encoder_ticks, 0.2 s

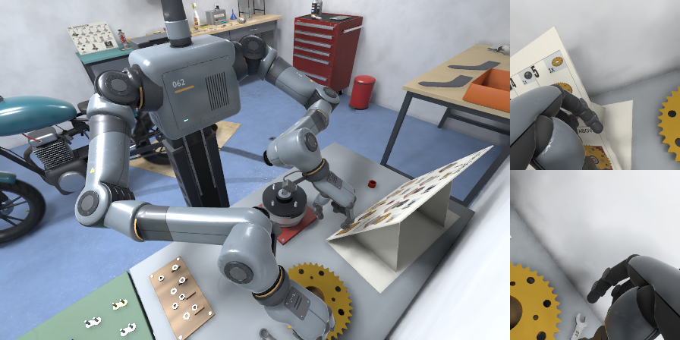R joints 45 39 -40 85 44 -62 23, 703 -151 138, 1 1 -100, 94 34 2, 27, tips 17 16 124, 26 76 125, 6 44 75, -13 40 67. L joints 51 37 -60 107 25 -101 95, 590 75 159, 1 1 -100, -88 -47 -1, 28, tips 17 -16 124, 26 -76 125, 6 -44 75, -13 -40 67. Torso joints 733. Base. Camera 780 -296 668, -61 44 -66, 62 78 -6
2558,2487,1591,3020,2549,1342,2305,27,17,16,124,26,76,125,6,44,75,-13,40,67,2632,2464,1360,3263,2331,901,3133,28,17,-16,124,26,-76,125,6,-44,75,-13,-40,67,733,0,0,2048

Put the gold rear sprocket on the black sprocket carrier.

2545,2457,1571,2945,2519,1406,2293,27,17,16,124,26,76,125,6,43,75,-13,40,67,2653,2361,1334,3151,2306,864,3217,28,17,-16,123,26,-76,125,6,-44,75,-13,-40,67,733,0,0,2048
